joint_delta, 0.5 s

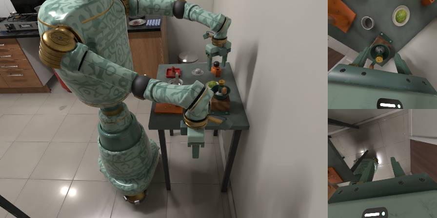R joints 59 -14 39 80 73 152 -113, 541 -342 991, 2 -1 -100, 18 -98 1, 46. L joints 83 29 -81 76 114 -110 -151, 557 185 987, 1 1 -100, 79 62 1, 70. Torso joints 376. Base. Camera 599 -757 1546, -26 70 -67, 96 28 -8

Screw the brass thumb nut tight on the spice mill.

R500501499499501500501500 L483673505696522495531500 B500500500
